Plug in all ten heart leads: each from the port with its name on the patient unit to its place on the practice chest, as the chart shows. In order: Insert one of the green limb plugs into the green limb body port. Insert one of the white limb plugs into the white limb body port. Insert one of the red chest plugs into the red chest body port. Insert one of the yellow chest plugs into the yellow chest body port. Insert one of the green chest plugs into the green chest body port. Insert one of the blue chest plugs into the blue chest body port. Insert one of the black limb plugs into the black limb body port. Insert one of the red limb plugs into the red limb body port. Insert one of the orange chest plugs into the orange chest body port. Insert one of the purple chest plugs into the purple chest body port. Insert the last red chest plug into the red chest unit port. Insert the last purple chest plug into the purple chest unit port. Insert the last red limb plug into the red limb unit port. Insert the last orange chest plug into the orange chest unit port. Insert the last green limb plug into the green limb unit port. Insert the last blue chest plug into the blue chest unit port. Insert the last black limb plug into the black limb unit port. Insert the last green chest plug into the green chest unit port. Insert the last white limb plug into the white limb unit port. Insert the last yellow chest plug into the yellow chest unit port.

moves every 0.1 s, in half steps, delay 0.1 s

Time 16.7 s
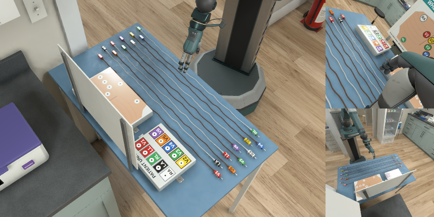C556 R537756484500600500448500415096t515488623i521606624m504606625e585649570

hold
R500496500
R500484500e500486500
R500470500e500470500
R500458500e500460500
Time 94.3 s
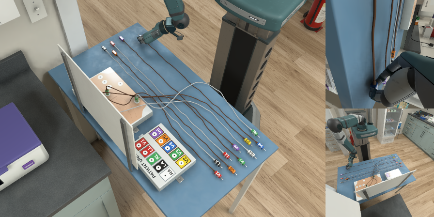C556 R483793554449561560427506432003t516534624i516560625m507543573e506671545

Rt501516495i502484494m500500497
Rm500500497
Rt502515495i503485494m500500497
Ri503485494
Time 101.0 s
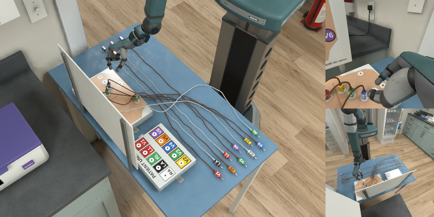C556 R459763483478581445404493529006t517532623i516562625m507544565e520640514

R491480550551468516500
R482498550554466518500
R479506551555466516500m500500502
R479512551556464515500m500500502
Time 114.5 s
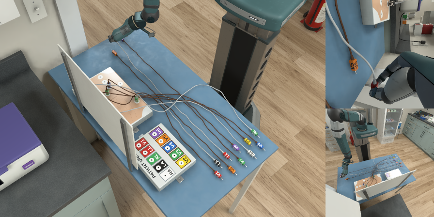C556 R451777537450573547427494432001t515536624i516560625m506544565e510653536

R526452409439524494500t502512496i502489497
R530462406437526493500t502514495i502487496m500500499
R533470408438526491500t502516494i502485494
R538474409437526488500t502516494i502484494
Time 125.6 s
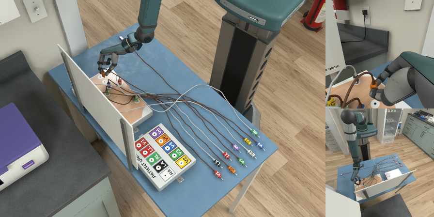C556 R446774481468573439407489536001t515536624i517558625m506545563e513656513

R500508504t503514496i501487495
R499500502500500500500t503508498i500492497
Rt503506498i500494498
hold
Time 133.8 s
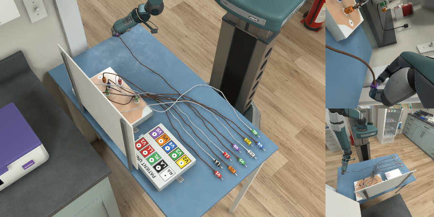C556 R455769532461587529414477454002t515535624i516558625m507545563e515642535

R484472409438528491500t502517494
R487474409439528489500
R488476410438530487500t503516494i502483493
R487482411438530487500
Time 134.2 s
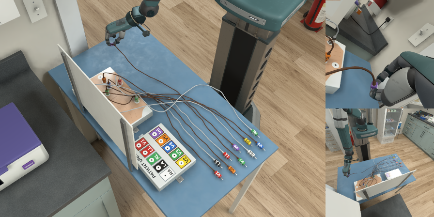C556 R452763509471595489405470491001t514535623i518557625m507545563e519637526

R486490413441530486500
R477504421442532484500
R465520433445534484500
R454548456454532484500
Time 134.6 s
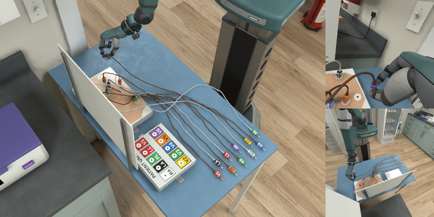C556 R448762493475588458404483521001t515535623i517557625m507545563e519639520

R452570479467526490500
R469568493481514496500
R490552501494506499500t504516494
R500526504
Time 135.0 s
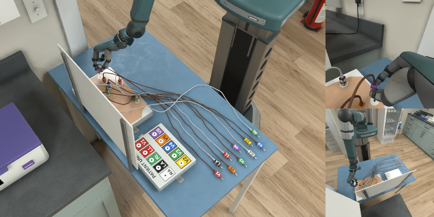C556 R440775487474579445408496538001t515535623i517557625m507545563e513654517

Rt505513496i501486495
R499500502t504508498i500491497
Rt503506499i499493498
hold
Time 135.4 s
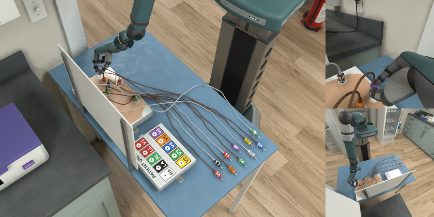C556 R440777488474579445408496538002t517534624i516558625m507545563e512657517

Rt501507498i501494498
Ri501494498
R499502502502498504500t501506498i501495498
R500504504503498506500m500500501
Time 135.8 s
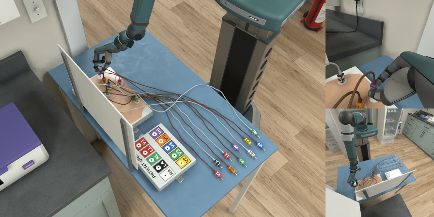C556 R440777488473579445408496538002t517534624i516558625m507545563e512657517

R501506503i501494498
R500506500t501508498i501492498
R500508500t500509497i501491497
R500510500m500500499
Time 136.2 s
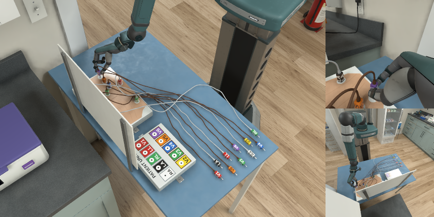C556 R440779488472579445407493537002t517535624i516558625m507545564e511659517

R501510498t501515495i502485494
R503510499t502517494i503483493
R503512499500500500500
R503514499t502521492i504479491
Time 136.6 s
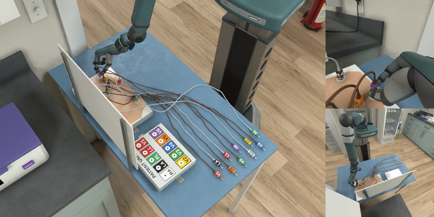C556 R440780488472579445408493537001t517535624i516557625m507545563e511660517

R503516499t502525490i505476489
R503514499t503529487i506472486
R503516499t503532484i507469483
R503518499t503535482i507466480
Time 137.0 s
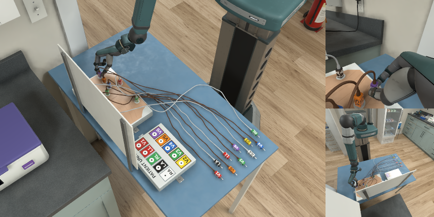C556 R440782488471578445408492537000t518536624i516557625m507545563e510662517

R504520498t503536481i508464479
R504522498t502535481
R503520499i508464478
hold
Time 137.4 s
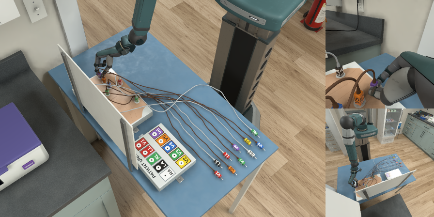C556 R440783488471578445408492537000t519537623i516557625m507545563e510663516

hold
R503514499t501533483i508465480
R503508499t500517494i503482493
R503502499t500499500i500501500
R503500499t500498500i500502500
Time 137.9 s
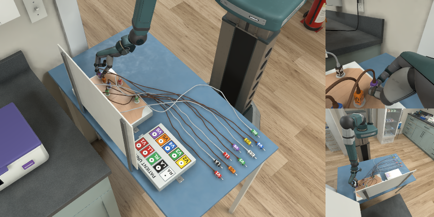C556 R440783488472578445407493537001t519536624i516558625m507545563e510663517

Rt500496500i500504500
Rt500496500
R502496501
R506476510
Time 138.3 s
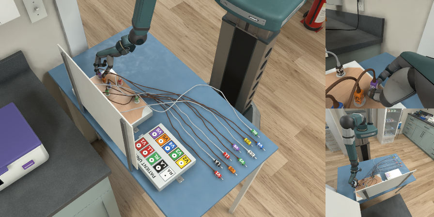C556 R441783488472579445407493537006t519533624i516562625m507545563e510663516

R514454520500502500500
R530426524500502500500m500500501
R546408520t498499501i499501500m500499505
R560404496500498500500t497498501m500499504
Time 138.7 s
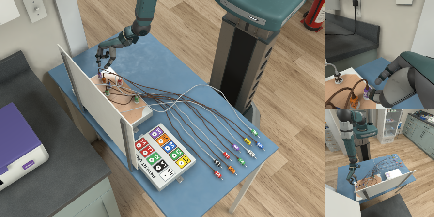C556 R447768493471579446408493539008t518531624i516563625m507545564e515647519

R570416467498492499500t497497501i499502500m500499507
R576442434497486498500t498498500
R576466410497480498500i500501500
R577484397497478498500m499500502
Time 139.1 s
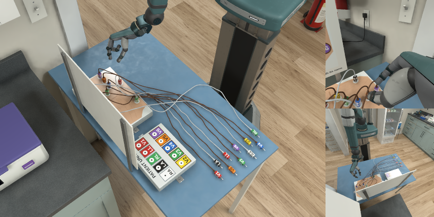C556 R461755484475578443405494532010t516529624i515565626m507543570e523634517

R581494394495476497500m499500502
R586500398495476497500
R589502401495476497500m500500502
R590502402495476497500m500500502
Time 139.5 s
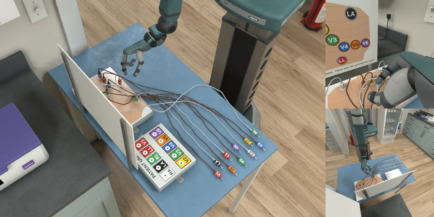C556 R481754460488576437401496513011t515529624i515565626m506543572e532631502

R592504403495476497500m500500502
R590508402495474497500
R589510401498474496500
R585514399496476495500
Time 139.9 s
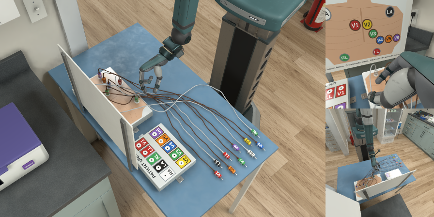C556 R498755442500575434400498497011t515529624i515565626m506543574e538632493

R583518398496476495500
R582520397496476495500
R582522397498476496500
R584522401498478496500
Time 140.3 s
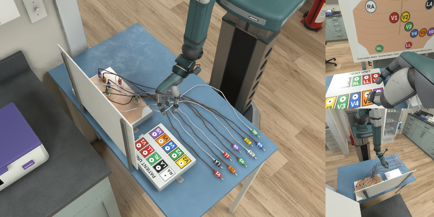C556 R516759421514573434402501480011t515529624i515565626m506543574e547636481

R588522406496478495500
R592526411496478495500
R593534413498480496500
R591546421498482496500
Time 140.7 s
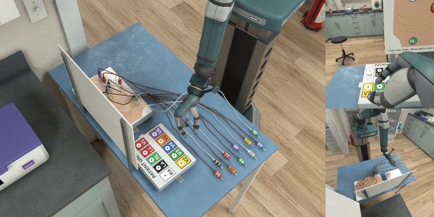C556 R538765399528571436407503462011t515529624i515565626m506543574e559645468

R585560427498484496500
R569576438498486496500
R553586450499490497500
R535576465499494497500
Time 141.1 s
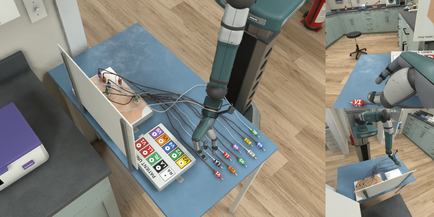C556 R552779386536570439412505454011t515529624i515565626m506543574e565656461

R520554477
R509528489498498499500
hold
R499502502500500500500
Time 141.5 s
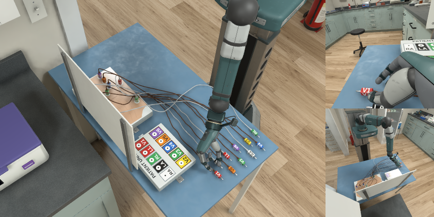C556 R557788382538569439413506451011t515529624i515565626m506543574e568669457

hold
hold
hold
R501502494493504496500
R503508488488506493500t500501500i500498500
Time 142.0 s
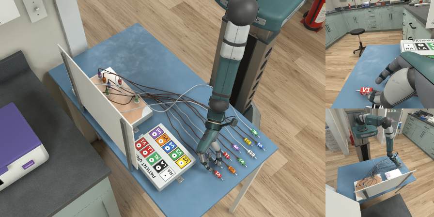C556 R557789382538569438413506452011t515529624i515565626m506543574e568669457

R506516485491502495500i500499500
R509520485i500498500
R510518487i500499500
R508514491500498500500t499504500i500495500
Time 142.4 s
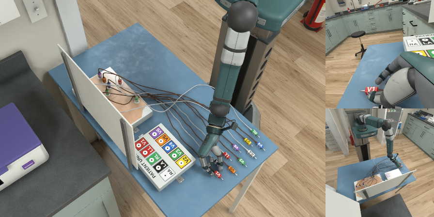C556 R558792378540564435412506453009t516530624i515564626m506543574e569675456

R505508496
R502504497t500504500i501495500
Rt500504500
Rt501504499i501494498
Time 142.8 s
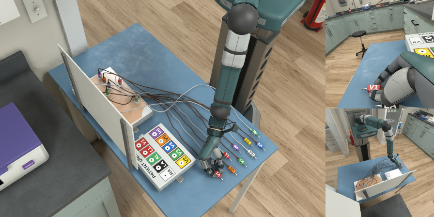C556 R559793377540564435412506452004t515533624i516559626m506543574e570677456

Rt501511497i501488496m500500497
Rt502517494i503482493
Rm500500497
Rt502518493i503483493m500500497
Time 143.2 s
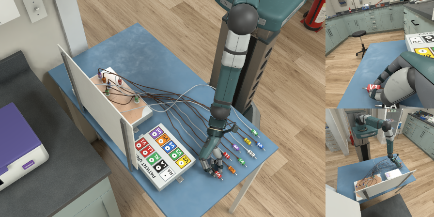C556 R559794377540564435413506452001t516535624i517557625m506543571e570678456

Rt501512496i501488496m500500497
Rt500507498i499493498m500500497
R500496500m500500497
R498478503501498503500m500500497
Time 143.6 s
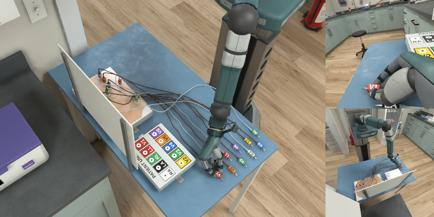C556 R559793377540564435413506452001t515534624i516558626m506543568e570678456

R494452506500496507500t501507498m500500497
R483426513503492515500t501506499i501493498m500500497
R467412517506490525500m500501498
R440420523512486539500i501494498
